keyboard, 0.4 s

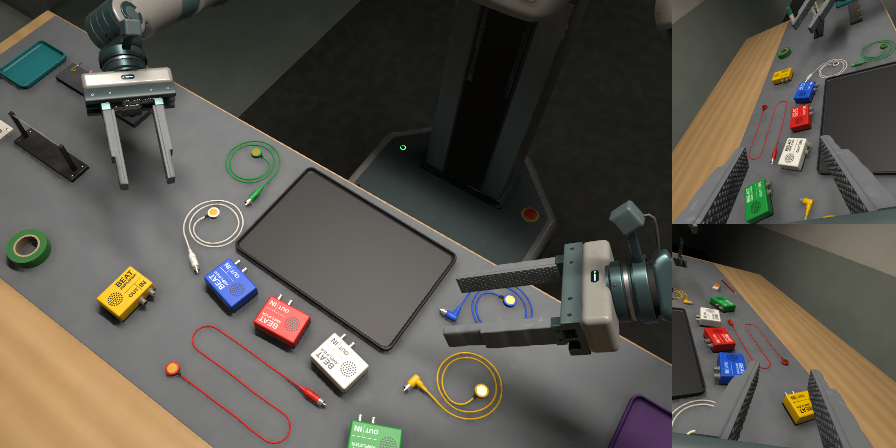R -279 724 535, 26 28 -92, -92 -21 -33, 54. L 145 670 303, -86 50 12, 31 32 89, 80. Camera 863, 0 85 53, 100 1 0

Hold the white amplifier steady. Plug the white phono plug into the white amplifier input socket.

R> d27 f43 s30 i15 e6 l3 L> a59 f60 s11 i3 e11 l12
